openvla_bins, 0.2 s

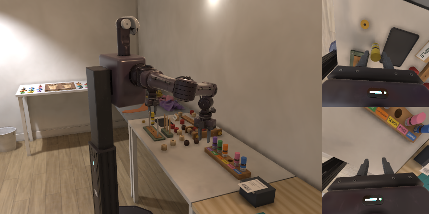R 237 177 1503, 0 96 30, 83 16 -53, 40. L -68 54 2224, 0 95 30, 86 -16 49, 39. Base. Camera 809, 0 -95 -30

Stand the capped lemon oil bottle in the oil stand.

128 128 128 128 128 128 92 127 128 128 128 40 100 90 128 128 128
